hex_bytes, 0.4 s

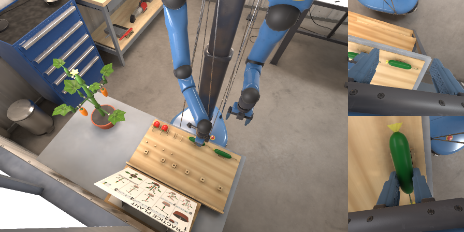R 141 1112 440, 0 100 1, 45 -1 89, 27. L 326 934 500, 0 100 0, 93 0 -36, 94. Base. Camera 1158, -2 87 49, 100 2 0

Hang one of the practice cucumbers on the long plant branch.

9E56A853F8995D5948FFF80080080080080080000A800800800
